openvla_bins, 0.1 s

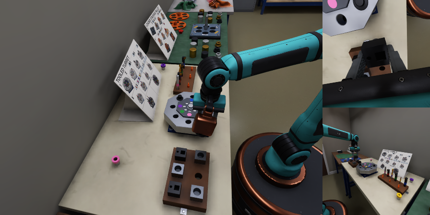R 180 52 782, 7 72 68, 97 10 -21, 44. Camera 1573, -7 -72 -69

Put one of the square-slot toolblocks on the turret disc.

134 114 143 128 128 128 75
